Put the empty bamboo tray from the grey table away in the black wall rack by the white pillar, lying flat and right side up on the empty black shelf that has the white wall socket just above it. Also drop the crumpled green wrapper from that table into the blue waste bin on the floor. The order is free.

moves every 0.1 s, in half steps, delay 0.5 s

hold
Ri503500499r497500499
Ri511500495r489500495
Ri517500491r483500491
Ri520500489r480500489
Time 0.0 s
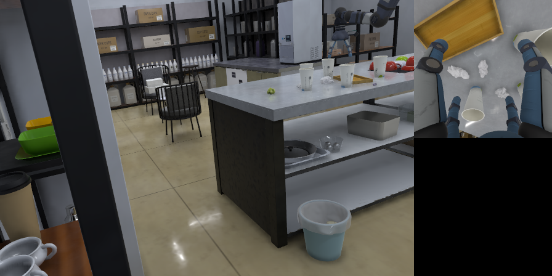C518 R710551781500600500408500462150t500414647i586500647m500586647r414500647e740503724

Ri514500491r486500491
Ri513500490r487500490
Ri506500495r494500495
Ri509500492r491500492
hold
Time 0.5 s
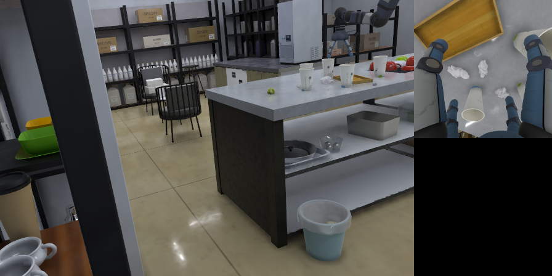C518 R710551781500600500408500462150t500414647i597500641m500586647r403500641e740503724

Ri504500496r496500496 B498497500
Ri503500497r497500497 B491488500
Ri503500497r497500497 B482475500
Ri503500498r497500498 B474464500
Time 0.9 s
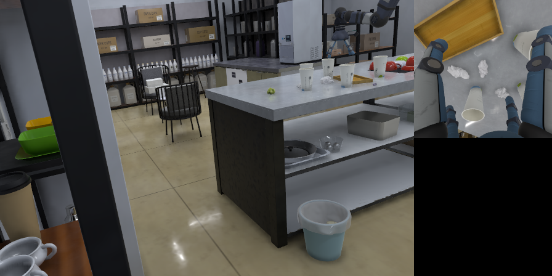C518 R710551781500600500408500462150t500414647i609500634m500586647r391500634e740503724

B469456500
Ri503500497r497500497 B466452500
Ri501500499r499500499 B465451500
B466453500
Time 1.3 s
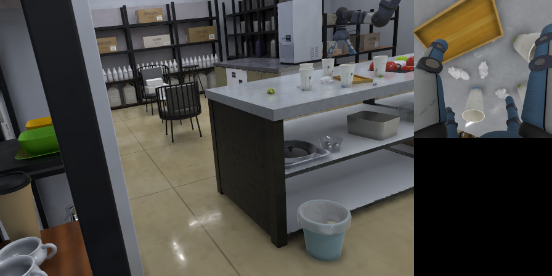C518 R713551781500600500408500462150t500414647i612500632m500586647r388500632e742503723

B471459500
B477468500
B485480501
B494492501
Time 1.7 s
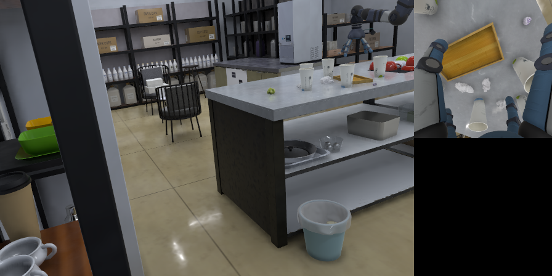C518 R736551775500600500408500462150t500414647i614500629m500586647r386500629e763503718

hold
hold
hold
hold
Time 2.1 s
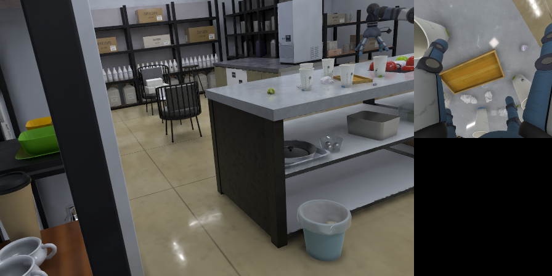C518 R756551771500600500408500462150t500414647i614500629m500586647r386500629e785503713

hold
R491494511500504500500
R481486524500510500500
R471478537500516500500
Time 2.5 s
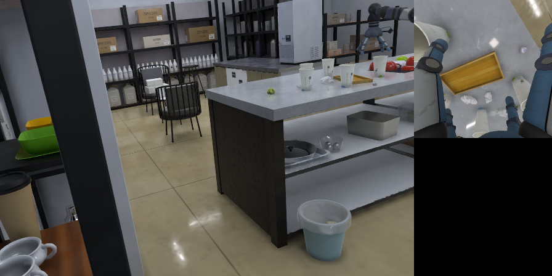C518 R756551770500600500408500462150t500414647i614500629m500586647r386500629e787503713

R467476541500520500500
R461470547500522500500
R460470548500522500500
R462472549500522500500
R465476544500520500500
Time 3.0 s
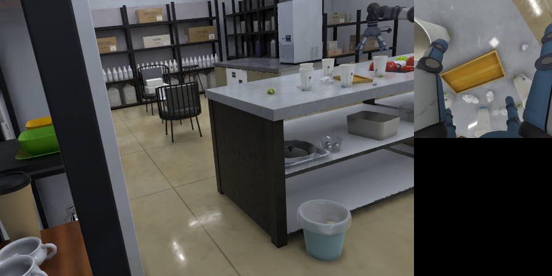C518 R754550773500600500406500465150t500414647i614500629m500586647r386500629e785501715

R470478538502516501500
R474484531502514501500
R479490527500512500500
R482492522500510500500
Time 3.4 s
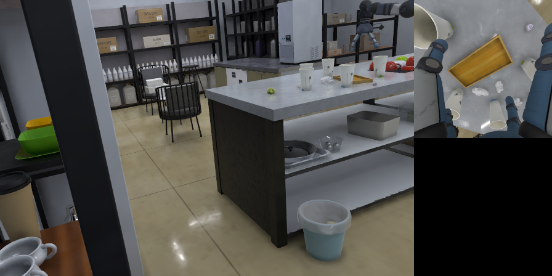C518 R747544782500600500402500480150t500414647i614500629m500586647r386500629e779493725

R490494513
hold
hold
R500502500
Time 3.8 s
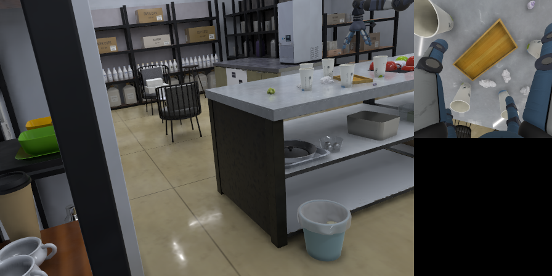C518 R740540791500600500400500493150t500414647i614500629m500586647r386500629e773483733

R500508500e501508498
R500518500e501520498
R501530498e501532498
R500540500e501540498
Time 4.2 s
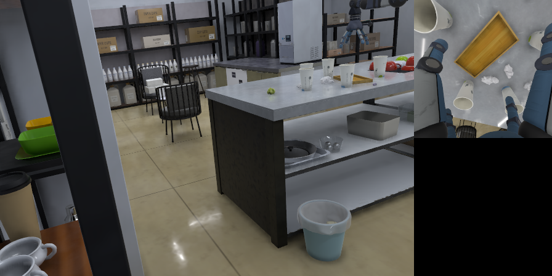C518 R737538794500600500400500497150t500414647i614500629m500586647r386500629e771479736

R500550500e500544500
R500554500e500546500
R500550500e501546498
R500544500e501546498
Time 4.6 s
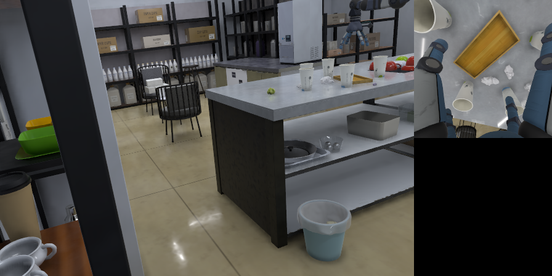C518 R737541794500600500400500497150t500414647i614500629m500586647r386500629e771480736

R500546500e500544500
R500542500e500544500
R500544500e500544500
R500544500e500544500
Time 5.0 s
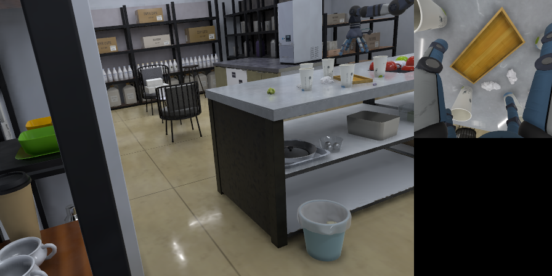C518 R738552794500600500400500497150t500414647i614500629m500586647r386500629e771489736

R500542500e500544500
R500542500e500544500
R500544500e500544500
R500544500e500544500
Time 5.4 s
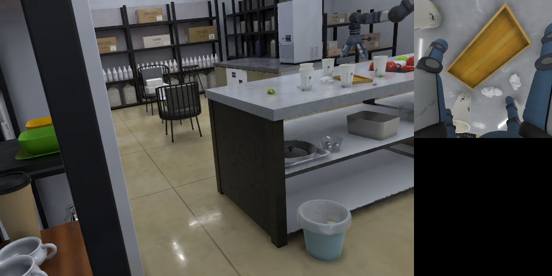C518 R737561794500600500400500497150t500414647i614500629m500586647r386500629e771499736

R500542500e500544500
R500536500e500544500
R500526500e500538500
hold
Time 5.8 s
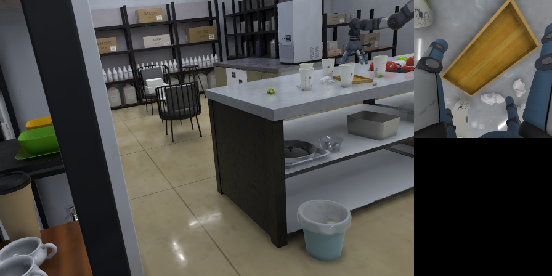C518 R738571793500600500400500497150t500414647i614500629m500586647r386500629e771508736

hold
hold
hold
R500502500
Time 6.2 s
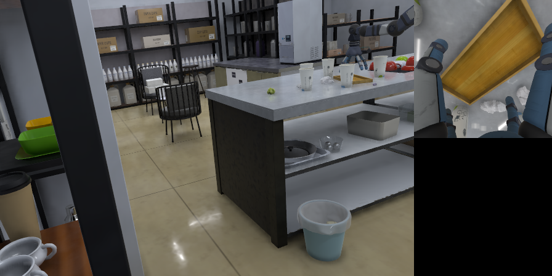C518 R738579793500600500400500497150t500414647i614500629m500586647r386500629e771518736

hold
R497512501
R493526500500502500500
R490538501
R490542501
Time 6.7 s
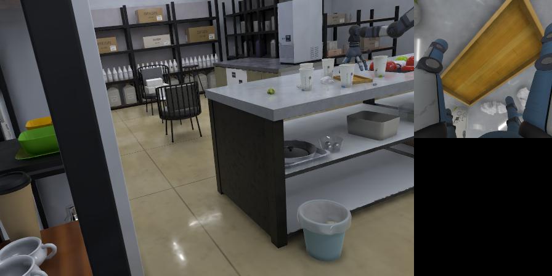C518 R737580794500600500400500497150t500414647i614500629m500586647r386500629e771520736

R495540501
R498536499
R500528500
R500518500
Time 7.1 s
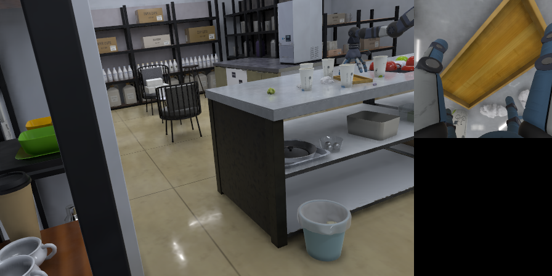C518 R737584794500600500400500498150t500414647i614500629m500586647r386500629e771520736

R499510502
hold
hold
hold
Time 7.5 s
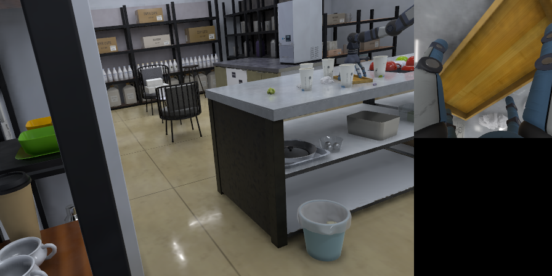C518 R736592794500600500400500498150t500414647i614500629m500586647r386500629e770517737

Rt500501500
Rt500504500m500496500
Rt500505500m500495500
Rt500505500
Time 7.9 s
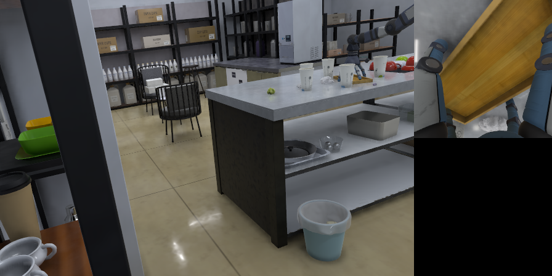C518 R736594794500600500400500498150t500414647i614500629m500586647r386500629e769516738

Rt500504500m500496500
Rt500503500m500496500
Rt500503500m500496500
Rt500503500m500496500
Rt500503500m500496500
Rt500503500m500501500
Rt500505501i499500501m500490502r501500501
Rt500514503i495500504m500475503r505500504
Rt500524503i494500505m500459501r506500505
R501494498t500526502i494500505m500460500r506500505
R501484498t500527501i494500505m500460499r506500505
R500468500i494500505r506500505
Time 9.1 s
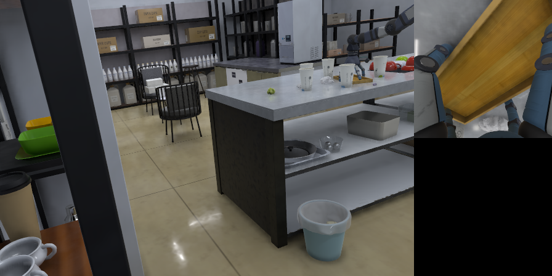C518 R736594794500600500400500498137t500424647i614500629m500577647r386500629e769516738

R499454502i493500505m500460499r507500505
R499440502t500526501i494500504r506500504
R500426500
R499410502i496500502r504500502
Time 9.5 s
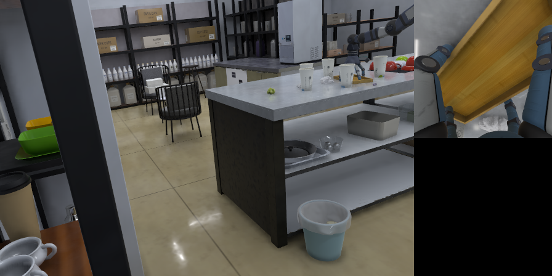C518 R736593793500600500400500498133t500425648i609500634m500574647r391500634e769517738

R499400502i496500502r504500502
R488396505500498500500i496500502r504500502
R473400507500494500500i495500502r505500502
R450420494498482499500
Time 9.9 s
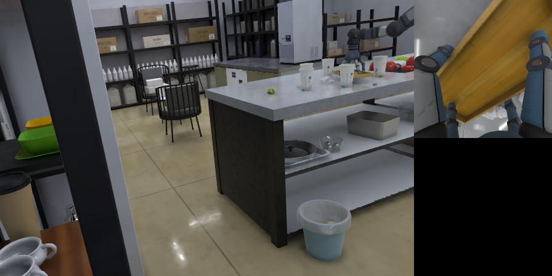C518 R736582794500600500400500498133t500426647i601500640m500574647r399500640e770519736

R426448475498470499500i495500502r505500502
R416476453498464499500i495500502r505500502
R415490440500464500500
R417498432500464500500
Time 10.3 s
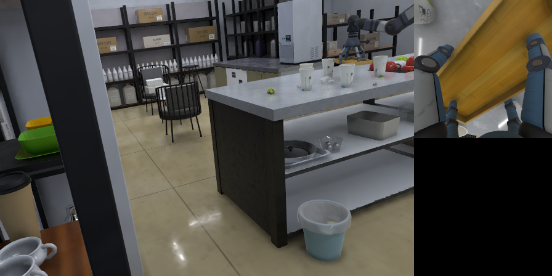C518 R734561794500600501400500497133t500426647i597500642m500574647r403500642e769516738

R420500427499464502500
R424498425499466502500
R426498421500468500500
R427498419500468500500
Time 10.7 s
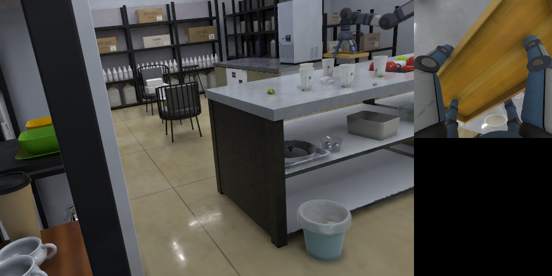C518 R719552787501600500403500476132t500426647i592500644m500574647r408500644e760508738

R432500418500468500500
R437500414499468502500
R439500410499468502500
R443498408500468500500
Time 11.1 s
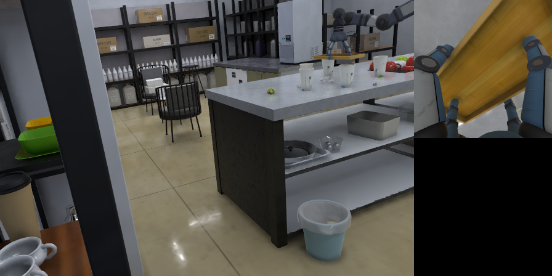C518 R702552772500600500412500452132t500426647i592500644m500574647r408500644e751508730

R448498407500468500500
R453498403499468502500
R456500402499468502500
R459500401500468500500
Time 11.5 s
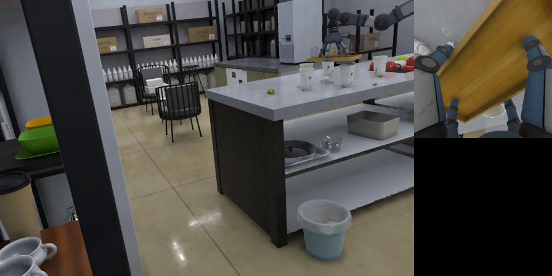C518 R688552753500600500426500432132t500426647i592500644m500574647r408500644e743507720

R464498400500468500500
R470498398500466500500
R473498396498466499500
R475498397498466499500
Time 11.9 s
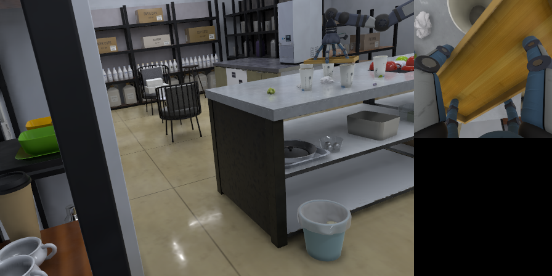C518 R677552733500600500445500417132t500426647i592500644m500574647r408500644e737508709

R479498399499466502500
R486500406499468502500
R491500413500470500500
R493498426500472500500
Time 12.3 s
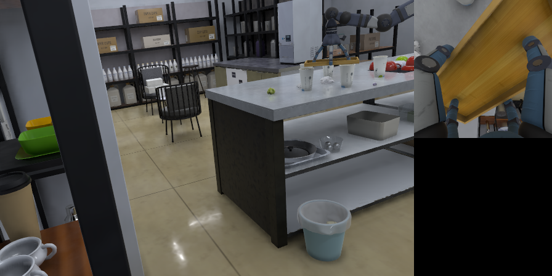C518 R670552711500600501467501406132t500426647i592500644m500574647r408500644e733508697

R497498435500474500500
R498500445498480499500
R497500454498482499500
R495498462499484502500
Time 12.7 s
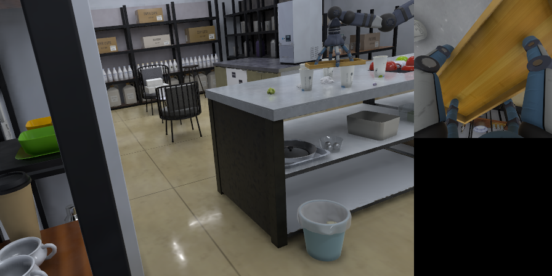C518 R666552690500600500491500400132t500426647i592500644m500574647r408500644e730508685

R495498469499488502500
R498500480500494500500
hold
hold
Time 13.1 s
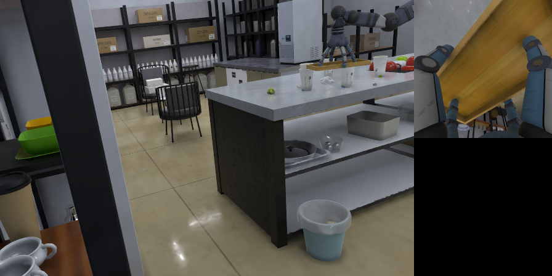C518 R665552677500600500508500400132t500426647i592500644m500574647r408500644e730507678

hold
hold
hold
R497498501
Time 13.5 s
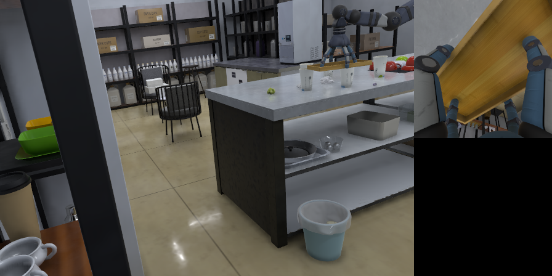C518 R665552671500600500516500401132t500426647i592500644m500574647r408500644e729506674

hold
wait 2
E504498
E523489
E554474
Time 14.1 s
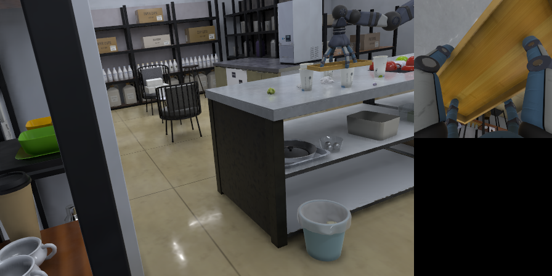C518 R664552671500600500516500401132t500426647i592500644m500574647r408500644e729506674

E589457
E615444
E628438
E623440
E601451
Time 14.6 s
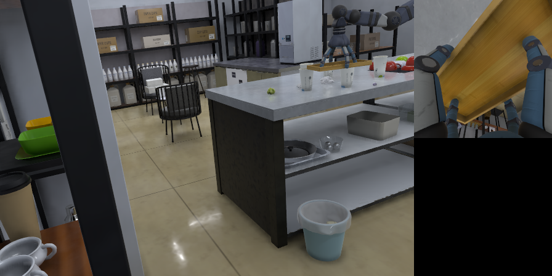C518 R664552671500600500516500401132t500426647i592500644m500574647r408500644e729506674

E566468
hold
hold
hold
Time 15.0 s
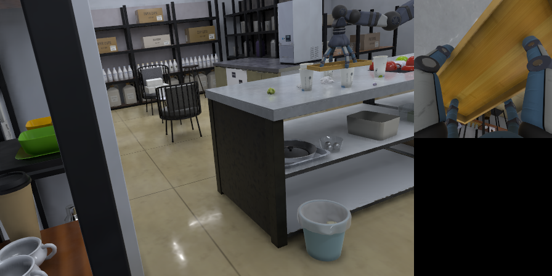C518 R664552671500600500516500401132t500426647i592500644m500574647r408500644e729506674

hold
hold
hold
hold
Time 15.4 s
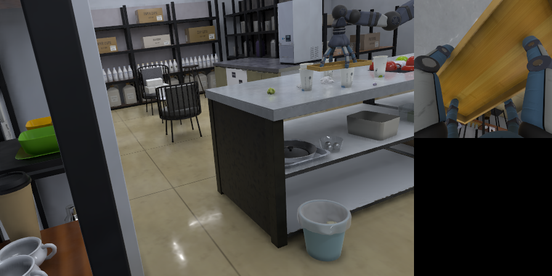C518 R664552671500600500516500401132t500426647i592500644m500574647r408500644e729506674

B501502500
B502506501
B503510501
B504515502
B505519502
B507524503
B508528504
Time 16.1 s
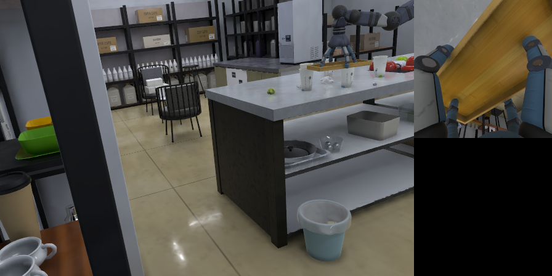C518 R664552671500600500516500401132t500426647i592500644m500574647r408500644e729506674

B509533504
B510537505
B512540505
B513544506
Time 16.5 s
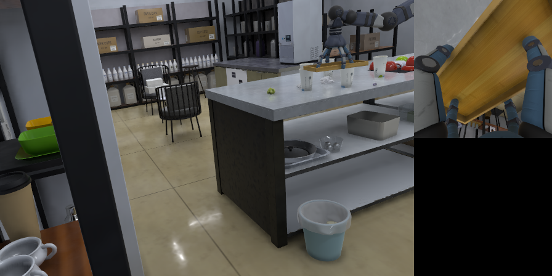C518 R658552670500600500516500401132t500426647i592500644m500574647r408500644e723506673

B514548506
B515551507
B515554507
B516557507
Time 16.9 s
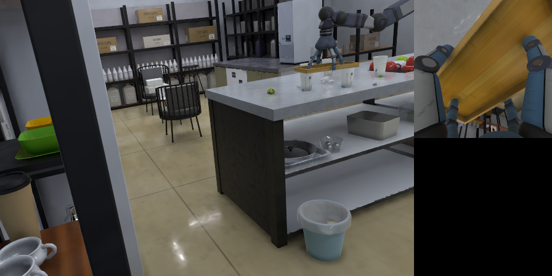C518 R644552666500600500517500402132t500426647i592500644m500574647r408500644e709506670

B517561507
B518563508
B518565509
B519567509
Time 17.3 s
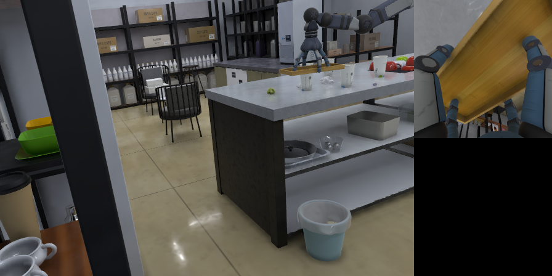C518 R624552661500600500519500402132t500426647i592500644m500574647r408500644e688506666

B520569509
B520571509
B520572509
B520573509
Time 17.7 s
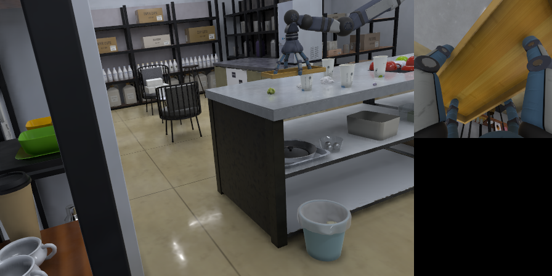C518 R598552654500600500521500402132t500426647i592500644m500574647r408500644e662506660

B521573509
B521574509
B521574509
B521573510
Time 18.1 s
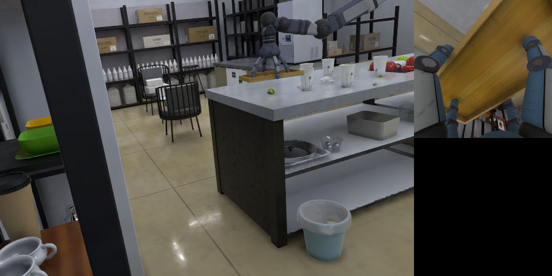C518 R568552645500600500524500403132t500426647i592500644m500574647r408500644e632506653

B520573510
B520572509
B520571509
B520570509
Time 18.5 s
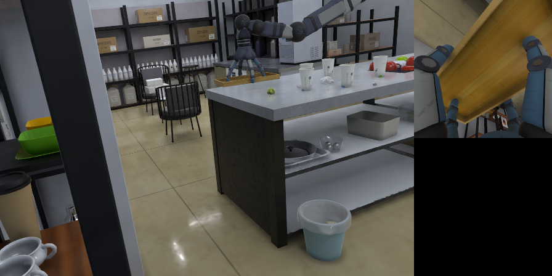C518 R537552634500600500527500404132t500426647i592500644m500574647r408500644e601506644

B519568509
B519566508
B518564508
B517562508
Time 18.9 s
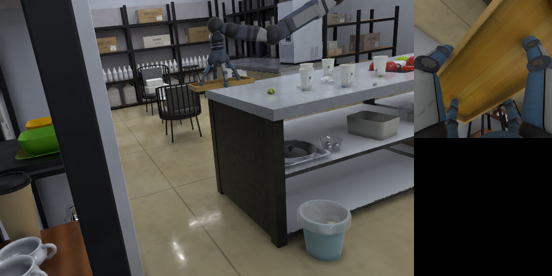C518 R506552622500600500529500404132t500426647i592500644m500574647r408500644e570506634

B517559508
B516556507
B515552506
B514549506
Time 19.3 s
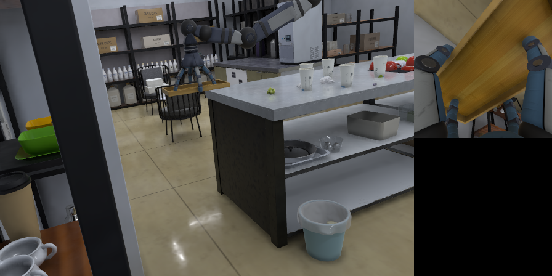C518 R477552611500600500532500405132t500426647i592500644m500574647r408500644e541506624

B513546506
B512542506
B511538505
B510534504
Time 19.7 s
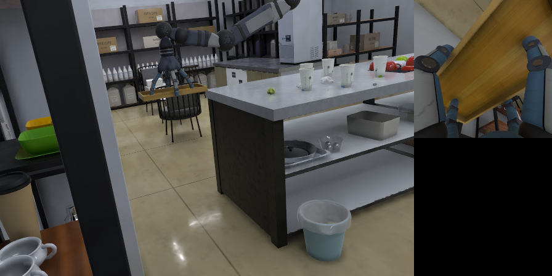C518 R452552600500600500534500406132t500426647i592500644m500574647r408500644e516506615

B508530504
B507526503
B506521503
B505517502
